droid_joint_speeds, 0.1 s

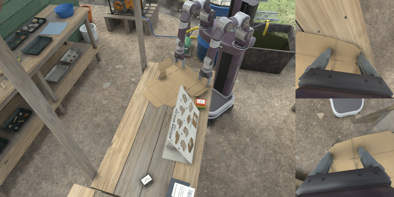R joints -5 32 38 98 24 10 -19, 403 -141 18, 4 7 -100, -1 100 7, 83. L joints -5 32 37 99 10 10 -4, 400 155 17, 3 -3 -100, -3 100 -3, 84. Torso joints 779. Base. Camera 1428 930 1288, -33 -56 -76, -80 59 -8

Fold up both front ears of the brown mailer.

[-0.13, -0.15, -0.41, 0.38, -0.36, 0.15, 0.51, 0.15, -0.07, -0.27, -0.21, 0.23, -0.05, 0.28, 0.12, 0.14, 0.000, 0.000, 0.000, 0.00]
